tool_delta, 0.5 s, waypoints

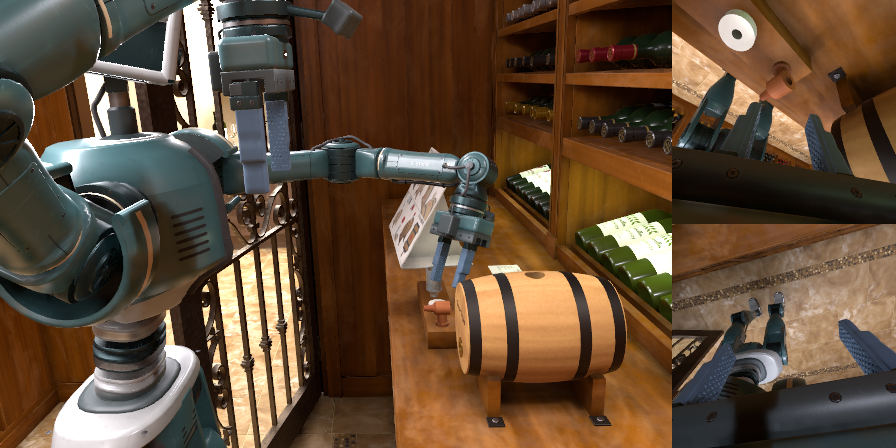R -70 82 532, 0 100 0, -8 0 -100, 110. L 184 372 951, -33 91 -25, 53 -4 -84, 48. Base. Camera 502, -2 26 97, 100 6 0

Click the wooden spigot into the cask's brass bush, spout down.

R500500500 L509504502530506564500 B500500500
